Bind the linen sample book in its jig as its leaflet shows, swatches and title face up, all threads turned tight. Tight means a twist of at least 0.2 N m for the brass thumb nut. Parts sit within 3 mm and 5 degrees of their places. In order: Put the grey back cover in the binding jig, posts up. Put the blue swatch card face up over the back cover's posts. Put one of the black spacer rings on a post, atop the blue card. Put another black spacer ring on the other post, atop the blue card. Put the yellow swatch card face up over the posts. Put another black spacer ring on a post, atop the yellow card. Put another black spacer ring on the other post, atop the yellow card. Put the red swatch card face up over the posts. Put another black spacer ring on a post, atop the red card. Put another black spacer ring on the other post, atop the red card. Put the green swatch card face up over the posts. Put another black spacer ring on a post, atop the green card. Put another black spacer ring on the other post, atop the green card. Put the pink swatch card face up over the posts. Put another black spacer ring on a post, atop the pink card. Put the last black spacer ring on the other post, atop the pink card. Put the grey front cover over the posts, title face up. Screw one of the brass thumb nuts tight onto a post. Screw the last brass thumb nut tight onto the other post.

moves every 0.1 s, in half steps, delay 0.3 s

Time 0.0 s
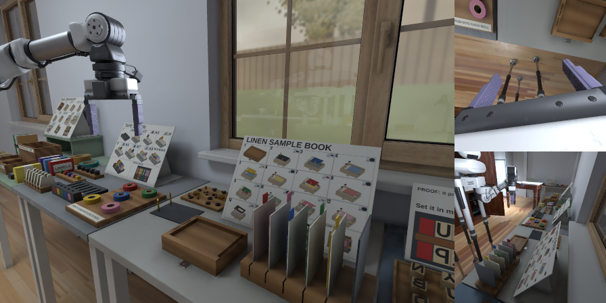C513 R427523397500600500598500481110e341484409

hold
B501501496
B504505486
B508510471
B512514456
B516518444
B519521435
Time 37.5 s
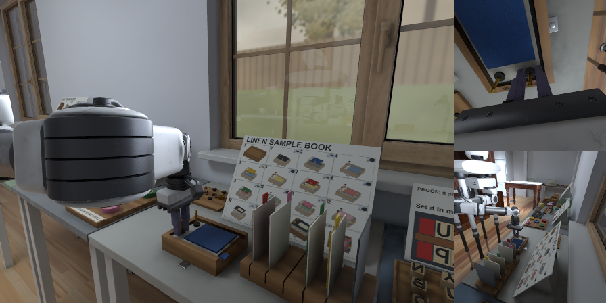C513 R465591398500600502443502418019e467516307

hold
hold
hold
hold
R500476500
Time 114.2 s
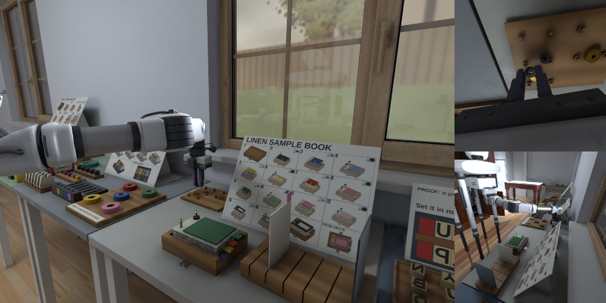C513 R465590483500600501581500442019e466521392

R502486422498540501500
R502486422498540501500
R502486425498538501500
R502486425498538501500
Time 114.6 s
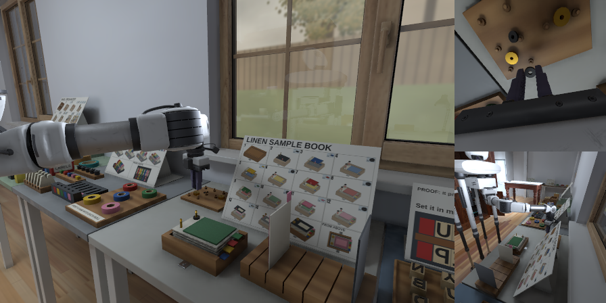C513 R466586465500600501559500419019e472517376

R502486425498540501500
R502488425500540500500
R502490425500538500500
R502490425498538501500
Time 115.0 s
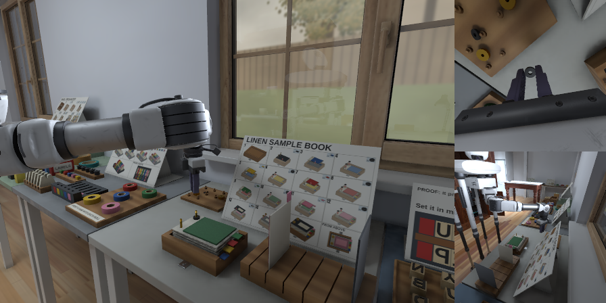C513 R466583450500600500534500406019e476513361

R502490425498538501500
R503492424498538501500
R503492424498538501500
R502492425498538501500
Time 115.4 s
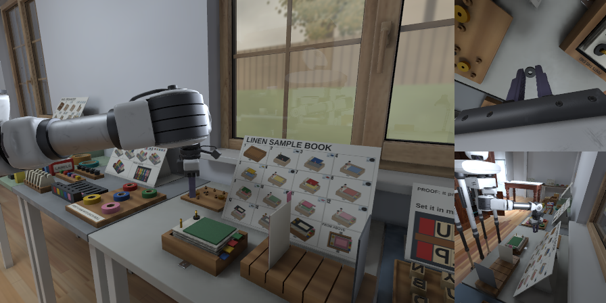C513 R466581436500600500511500401019e476509346

R502492425500538500500
R502494425500538500500
R502494425500538500500
R503494426498538501500
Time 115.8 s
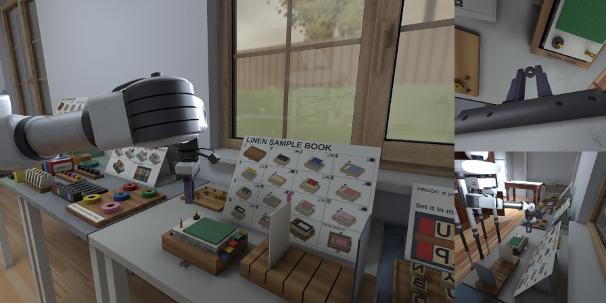C513 R467579420500600500484500401019e474506330

R503494426498538501500e473494428
R501494431498536501500
R502496443500530500500
R502496459500522500500
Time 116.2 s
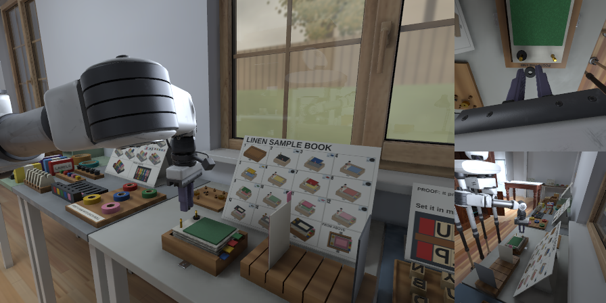C513 R467578403500600500454500411019e468504315

R500498479
R499500493
hold
hold
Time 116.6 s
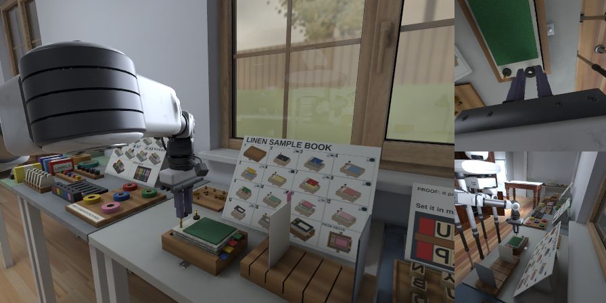C513 R467577396500600501443500418019e464503306

R491508505499500498500
R484516509
R488518508500500497500
R495516504
R498518501
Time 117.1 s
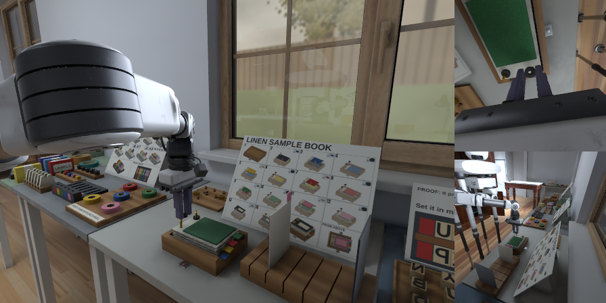C513 R466578397501600500443500418019e465503308

R497524500
R500528500
R502524499500500500510
R502516499500500500505
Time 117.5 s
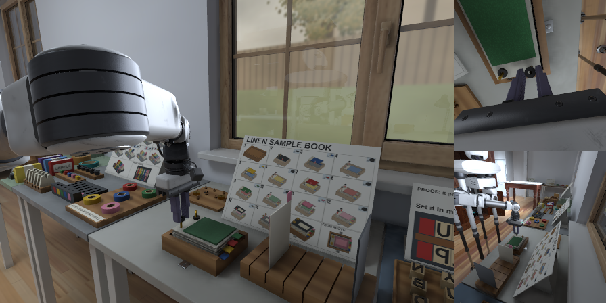C513 R465582397501600500443501418020e465505308

R502510499
hold
hold
hold
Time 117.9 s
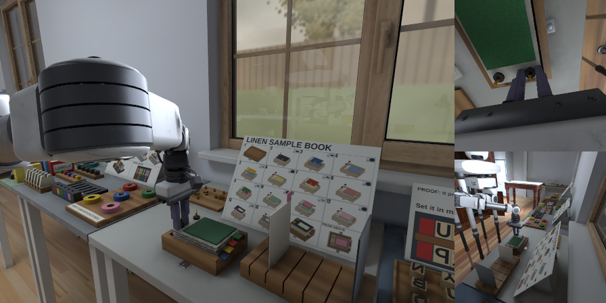C513 R465586397502600500443501418027e466506309

hold
hold
R501478502
R509456498500500500540
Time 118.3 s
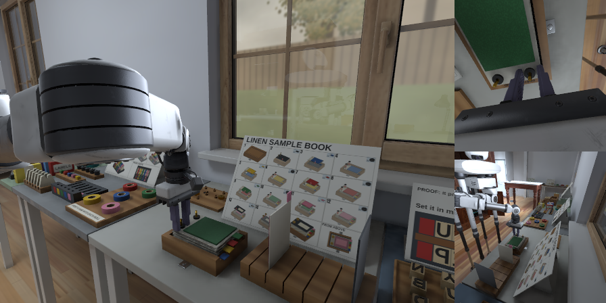C513 R465586397502600500443501418024e466506308

R534444487497502497540
R562446474495502494540
R582452467493502492540
R591456462493502492540
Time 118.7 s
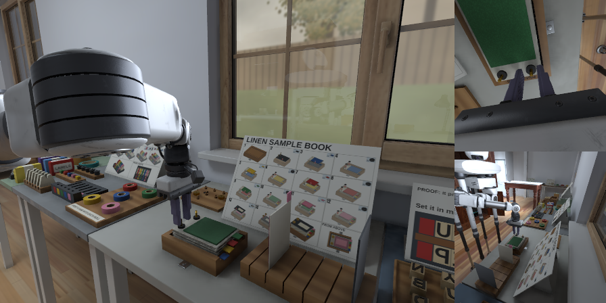C513 R468579396502600499443501418031e464502307

R591460462492502491540
R594460462494502490540
R594458462494502490540
R594458462492502491500
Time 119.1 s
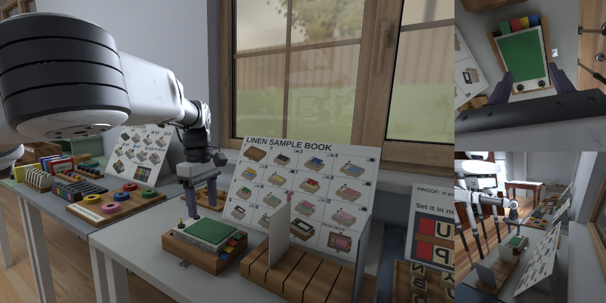C513 R486570389507600495442500419069e461497304

R592458463492502491500
R592460463492502491500e501494507
R589460463494502490500e508518503
R584462465494502490500e511518507
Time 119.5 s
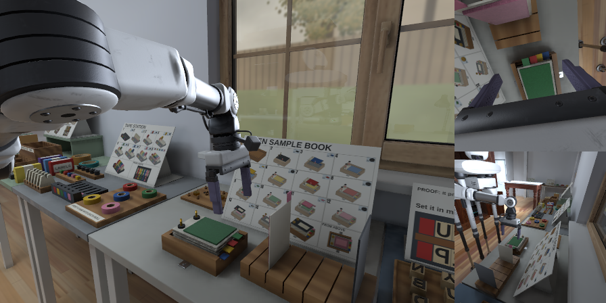C513 R505561381514599490441500420109e460494304

R567470471493502492500e508506509
R548478480495502494500
R528490489
R510496497
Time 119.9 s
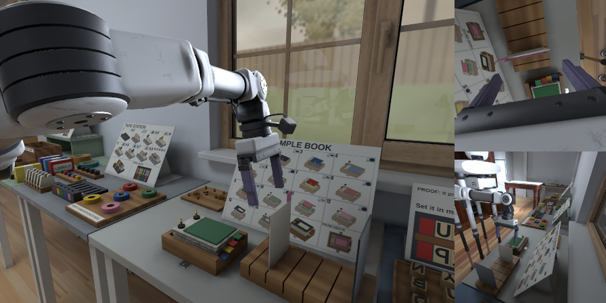C513 R523553373519597485439500420109e461496306

hold
hold
hold
R498516501
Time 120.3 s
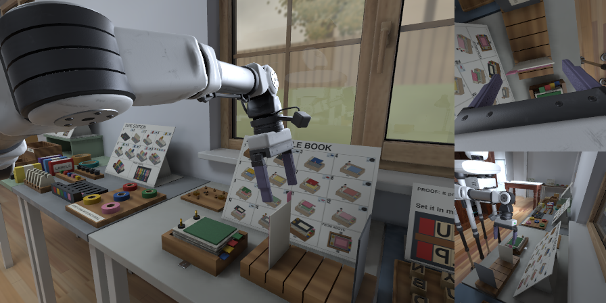C513 R525552373520597484439500421109e462496307

R498534501500502500500
R501558502
R503572500
R500574500
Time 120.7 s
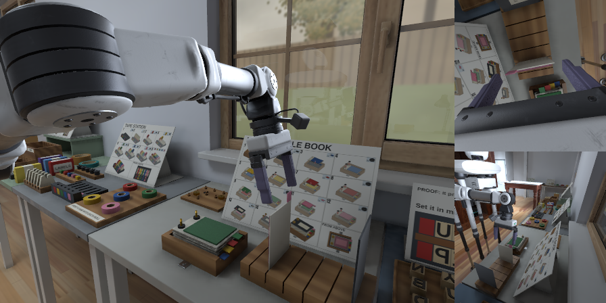C513 R525555373521597484439500421109e462497306

R499564498500500500496
R500544500
R500524500
R500510500500500500496
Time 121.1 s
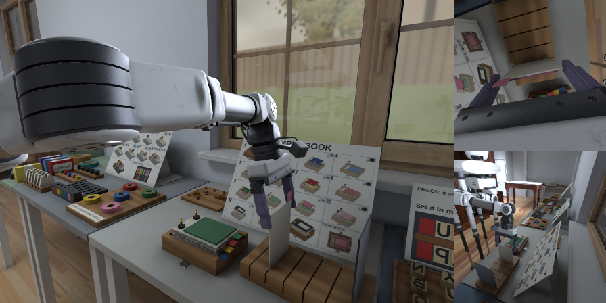C513 R525569373520597484438500421109e464504306

hold
R500500500500500500496
hold
R500498500500500500496
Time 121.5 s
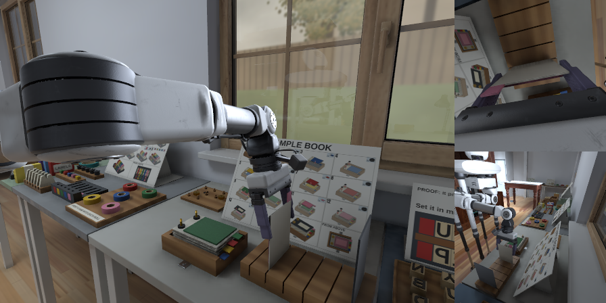C513 R525573373520597484439500421100e464505306

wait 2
R500500500
hold
R500498500
R500482500
R500462500
R500450500
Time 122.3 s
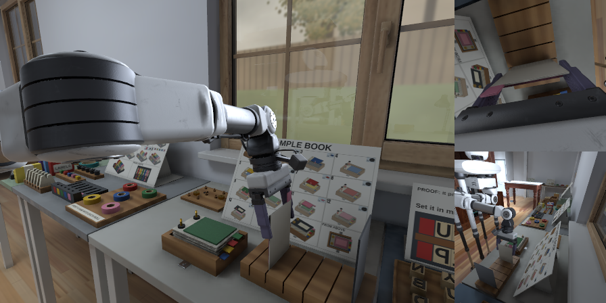C513 R525573373520597484439500421099e464505306

R494448502501500502500
R474454512507498508500
R448460526512498516500
R425468538518496524500
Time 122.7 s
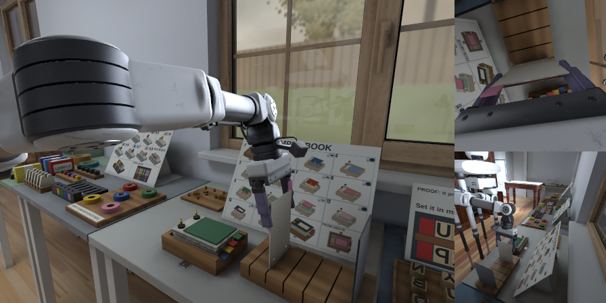C513 R524562373520597485439500421099e463501306

R410474546522496529500
R401480548523496533500
R400482549523496533500
R400484552524496534500
